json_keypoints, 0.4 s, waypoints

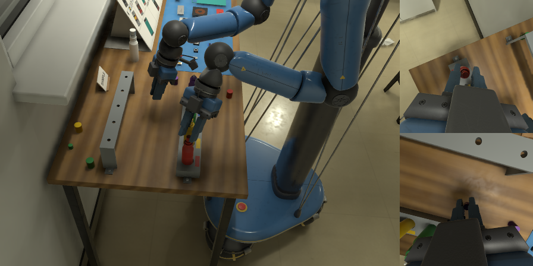R 450 71 85, 24 11 -96, 43 -90 0, 13. L 334 295 151, 27 41 -87, 84 -55 0, 26. Base. Camera 336 959 891, -3 -67 -74, -100 -4 8
{"right": {"points": [421.3, 57.6, 200.5, 442.9, 86.3, 84.9, 456.9, 56.5, 84.8]}, "left": {"points": [302.0, 245.9, 255.8, 353.3, 282.3, 151.0, 315.1, 307.3, 150.9]}, "base": [0.0, 0.0, 0.000]}

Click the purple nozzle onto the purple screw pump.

{"right": {"points": [347.8, 19.5, 260.6, 370.3, 43.1, 144.7, 379.9, 25.5, 144.7]}, "left": {"points": [328.8, 271.5, 273.8, 378.8, 267.1, 162.4, 360.4, 309.0, 161.9]}, "base": [-0.1, 0.0, 0.000]}
